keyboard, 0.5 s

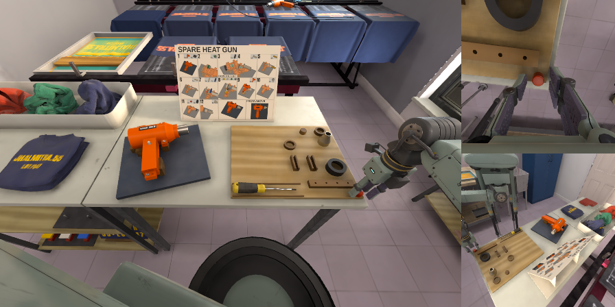R 404 502 268, 0 100 0, 99 0 11, 39. Base. Head 20 50. Camera 537, 0 77 64, 100 0 0

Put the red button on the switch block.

> x24
